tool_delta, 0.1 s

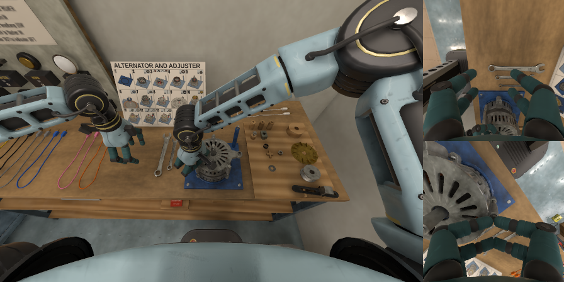R -64 468 235, -7 100 6, -66 0 -75, 0, tips 19 -8 109, 19 8 109, -19 5 107, -19 -4 107. L -257 414 253, 0 100 1, 1 -1 100, 55, tips 19 35 132, 19 -36 131, -19 -35 131, -19 35 131. Base. Head 0 54. Camera 577, 0 81 58, 100 0 0

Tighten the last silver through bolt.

R501496501502500518499t500515487i500479479m500483482r500518482 L500500500500500500499t500501500i500500500m500500500r500500500 B500500500 E500500
